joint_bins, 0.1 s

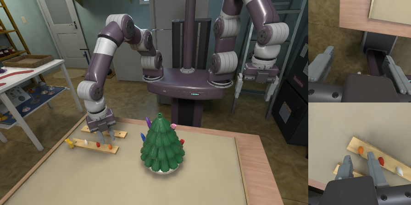R joints 7 36 13 83 1 48 -51, 520 -240 937, 0 2 -100, 68 -73 -1, 30. L joints 27 -9 7 132 1 50 -27, 271 292 1055, 0 -1 -100, 0 -100 1, 94. Torso joints 685. Base. Camera 880 110 1404, -78 -29 -56, -30 95 -7

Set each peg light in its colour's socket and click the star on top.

128 129 128 127 128 127 128 83 128 128 128 128 128 128 128 255 128 128 128 128
